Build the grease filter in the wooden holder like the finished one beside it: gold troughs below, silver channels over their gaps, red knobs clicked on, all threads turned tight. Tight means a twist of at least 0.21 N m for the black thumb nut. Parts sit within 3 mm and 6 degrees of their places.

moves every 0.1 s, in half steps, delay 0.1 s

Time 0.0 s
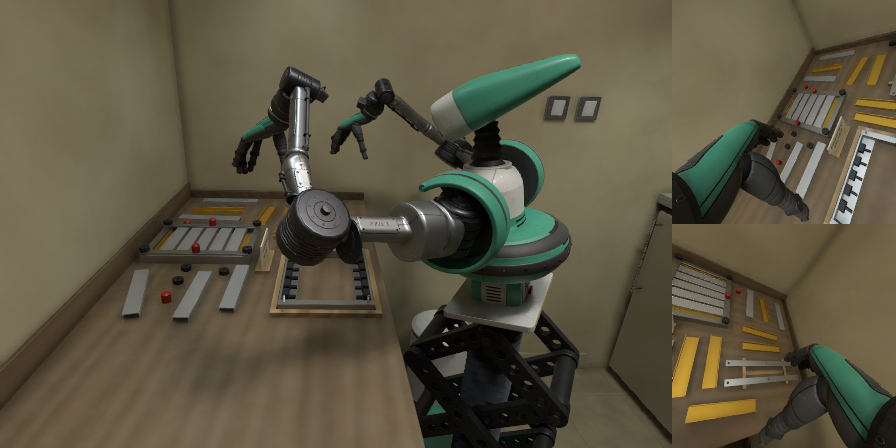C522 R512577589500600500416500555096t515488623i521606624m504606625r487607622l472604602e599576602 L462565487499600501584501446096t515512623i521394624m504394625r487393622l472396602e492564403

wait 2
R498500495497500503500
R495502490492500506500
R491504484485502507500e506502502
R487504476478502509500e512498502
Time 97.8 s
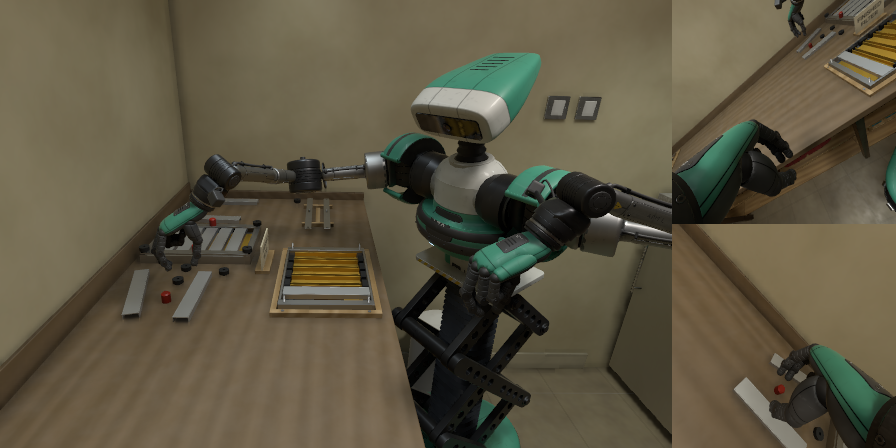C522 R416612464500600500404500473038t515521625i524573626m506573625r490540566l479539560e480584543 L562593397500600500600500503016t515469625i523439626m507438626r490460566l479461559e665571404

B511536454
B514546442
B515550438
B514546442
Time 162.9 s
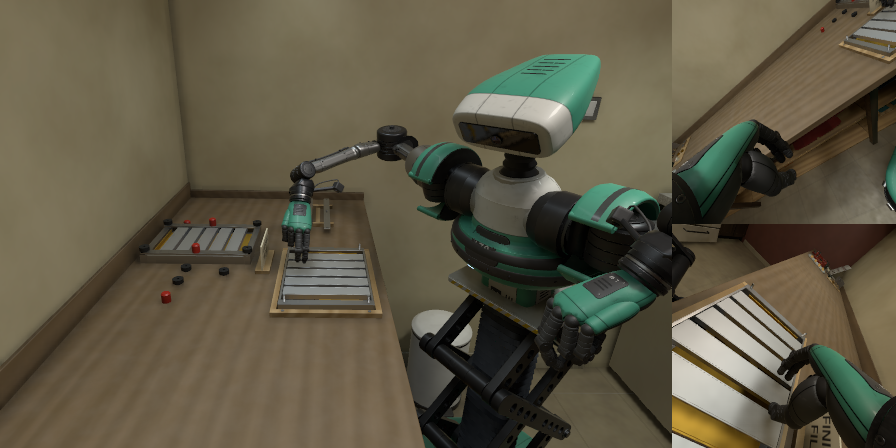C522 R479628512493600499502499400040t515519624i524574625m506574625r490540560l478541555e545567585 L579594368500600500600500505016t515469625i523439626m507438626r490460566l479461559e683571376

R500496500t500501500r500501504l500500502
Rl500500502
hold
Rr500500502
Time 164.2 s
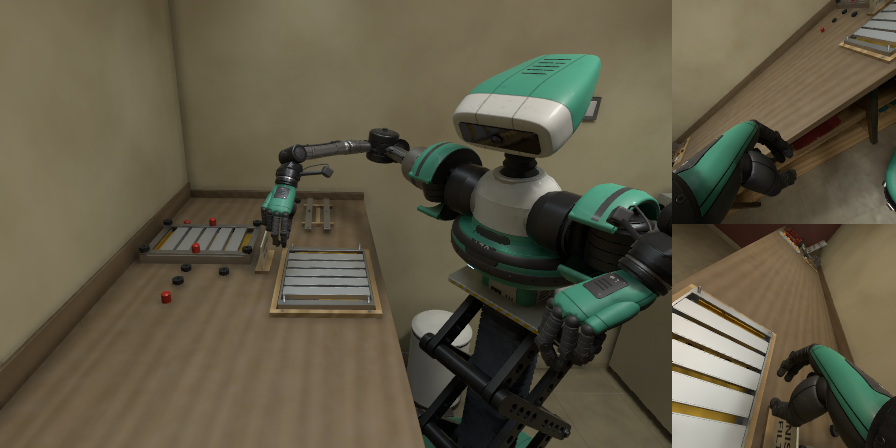C522 R464613504495600500472499404033t515523624i524571625m506572626r490540566l479539560e532571580 L579594368500600500600500505016t515469625i523438626m507438626r490460566l479461559e683571376

R396482447498560499500
R392494446498564499500
R388498444498564499500e419532423
R389500443498564499500e421524411
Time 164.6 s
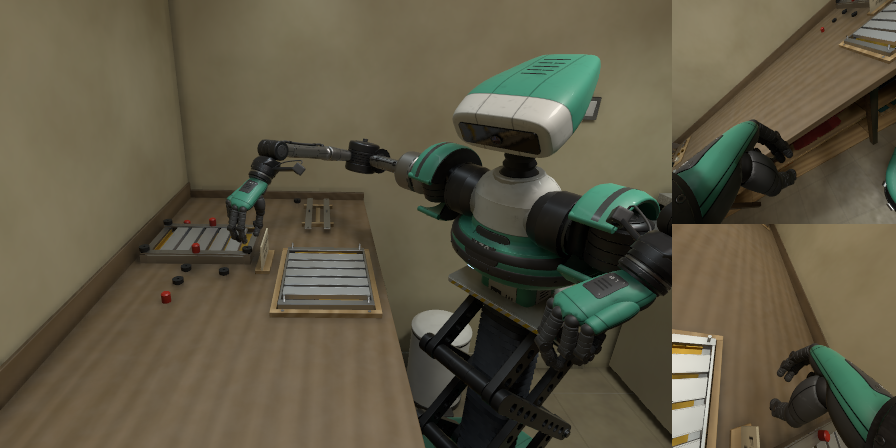C522 R442609494498600501434500425033t515523624i524571625m506572626r490540566l479539560e515579567 L579594368500600500600500505016t515469625i523439626m507438626r490460566l479461559e683571376

R391502443500564500500e428518403
R392512444500564500500e433516392
R396524447500560500500e444510387
R399540450500558500500e454506383
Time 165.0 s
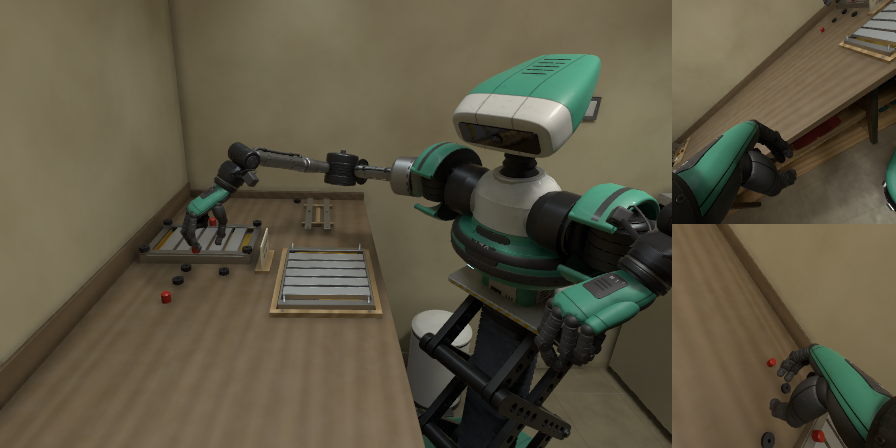C522 R420610482500600501408501461033t515523624i524571625m506572626r490540566l479539560e501582545 L579594368500600500600500505016t515469625i523439626m507438626r490460566l479461559e683571376

R413552457499550502500
R430554465499540502500
R451546477501528503500
R473532486501516503500
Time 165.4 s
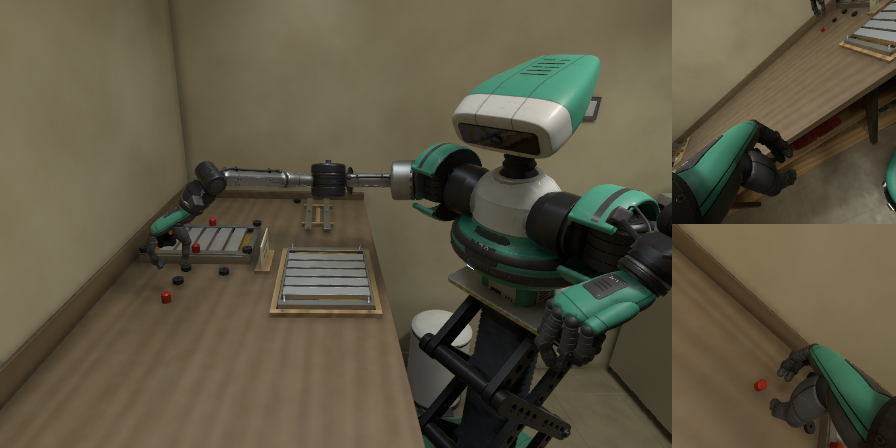C522 R403620474501600499400501493033t515523624i524571625m506572626r490540566l479539560e496583524 L579594367500600500600500505016t515469625i523439626m507438626r490460566l479461559e683571376

R489518496501508503500
R496510501
R497504501
hold
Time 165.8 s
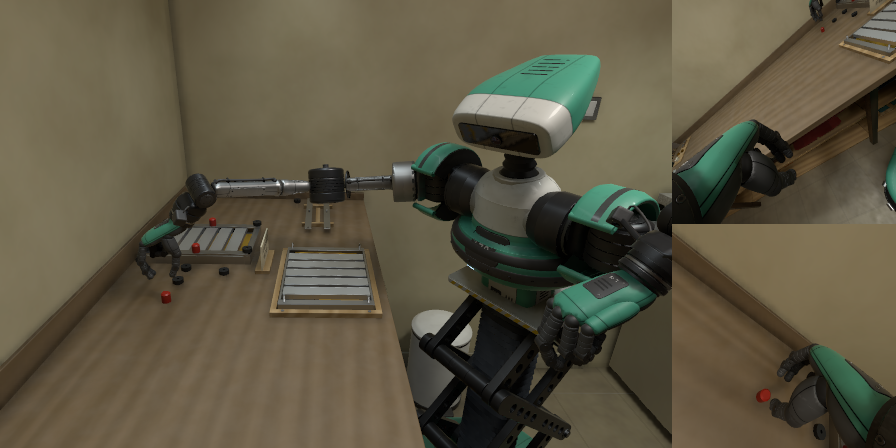C522 R401624473500600500400500498033t515523624i524571625m506572626r490540566l479539560e495584521 L579594368500600500600500505016t515469625i523439626m507438626r490460566l479461559e683571376

hold
hold
R502508501
R504520499
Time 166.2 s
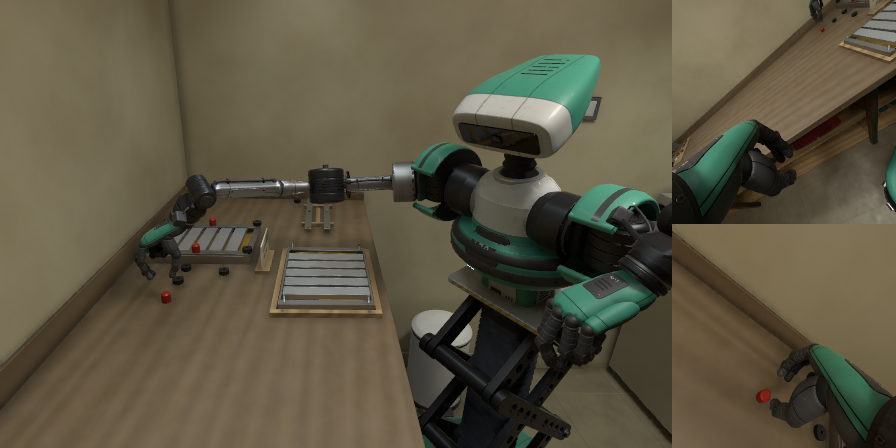C522 R401624473500600500400500498033t515523624i524571625m506572626r490540566l479539560e496584521 L579594368500600500600500505016t515469625i523439626m507438626r490460566l479461559e683571376

R505536498
R503546497
R503548497
R503542497
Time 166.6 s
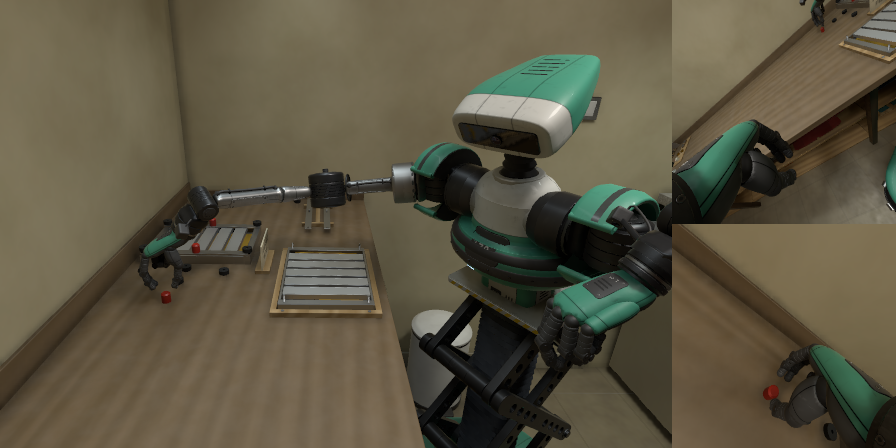C522 R401633472500600500400500498033t515523624i524571625m506572626r490540566l479539560e496588522 L579594368500600500600500505016t515469625i523438626m507438626r490460566l479461559e683571376

R503528499
R502516501
R500508500
hold
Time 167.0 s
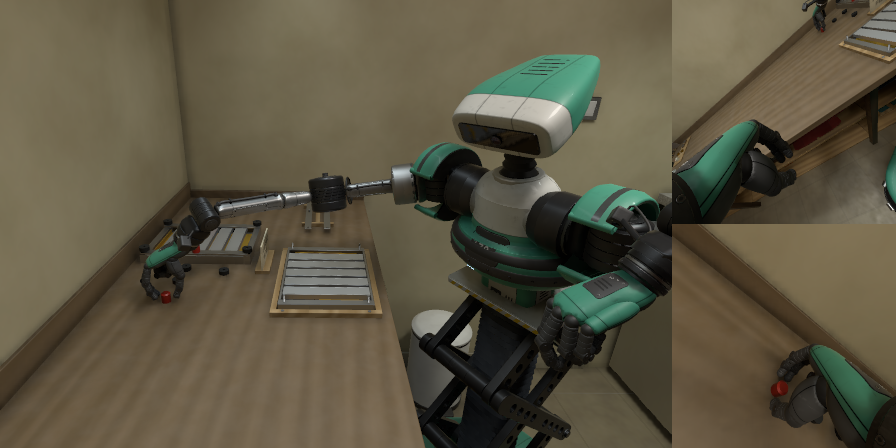C522 R402638472500600500400500498033t515523624i524571625m506572626r490540566l479539560e496590522 L579594368500600500600500505016t515469625i523439626m507438626r490460566l479461559e683571376

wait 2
R499500502t500504500i500496500m500494499
R497502501
Ri500496500m500494499
Rt500503500i500496500m500495500
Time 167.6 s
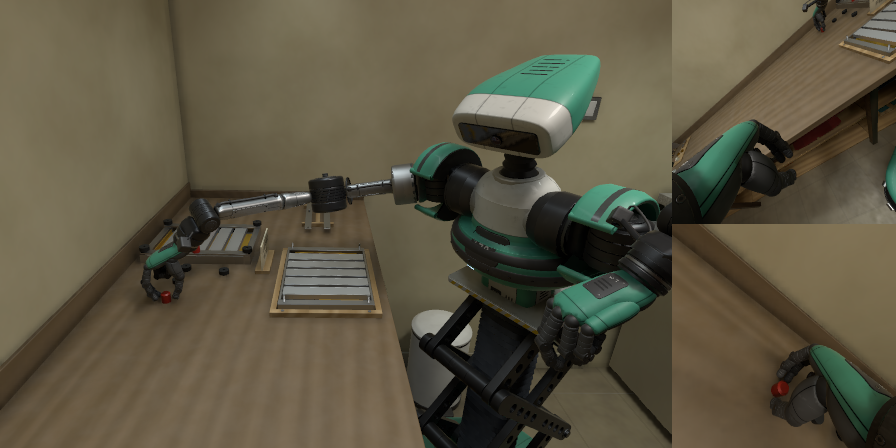C522 R401638472500600500400500498026t515526624i524568625m506567625r490540566l479539560e496590521 L579594368500600500600500505016t515469625i523439626m507438626r490460566l479461559e683571376

Rt500503500i500496500m500496500
Ri500496500m500496500
Rt500503500i500495500m500495500
Rt500499500i500495500m500500501
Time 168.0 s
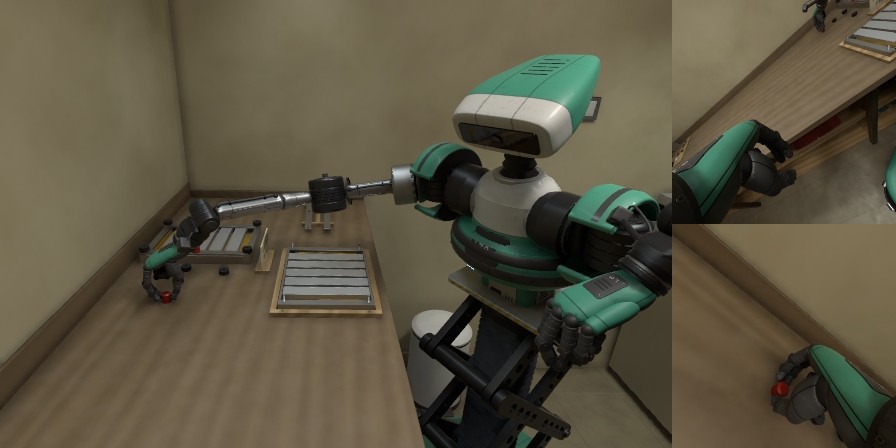C522 R401638472500600500400500498019t515528624i524563625m506562625r490540566l479539560e496590521 L579594368500600500600500505016t515469625i523439626m507438626r490460566l479461559e683571376

Ri500495500m500501500
Ri500495500
R500494500i500495500
R500486500i500495500
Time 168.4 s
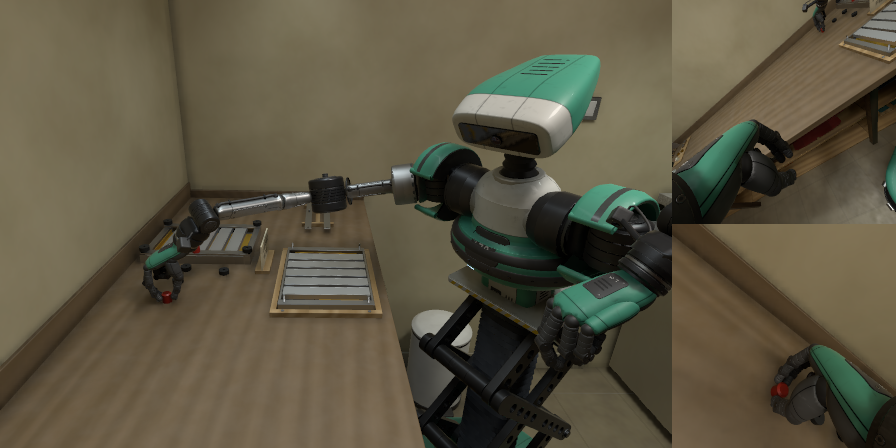C522 R401638472500600500400500498018t515527624i524558626m507563625r490540566l479539560e496590521 L579594368500600500600500505016t515469625i523439626m507438626r490460566l479461559e683571376

R502472501t500505499i499499499m500498499
R503458503t501510498i499498498m500496498r500500497l500500498
R509448518l501500497
R519446536i499496498m500497499e503480552
